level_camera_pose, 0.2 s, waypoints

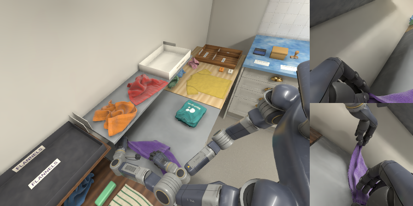R -87 951 418, -41 83 38, -61 -56 56, 25, tips 15 27 125, 21 67 125, 4 67 125, -12 67 122, -28 69 109. L -262 874 527, -7 82 57, 10 57 -81, 0, tips 14 -41 125, 21 -53 126, 4 -53 125, -13 -47 122, -28 -49 110. Base. Camera 978, -6 71 70, 100 8 0
R478738354459583538439444556025t500500500i500500500m500500500r500500500l500500500 L435719382493582557510557419000t500500500i500500500m500500500r500500500l500500500 B500500500

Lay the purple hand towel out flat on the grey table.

R477738356459583538438445556024t500501500i500499500m500499500l501500500 L435719382493582557511557419000t502491497i499506497m501502499r500499500l500499500
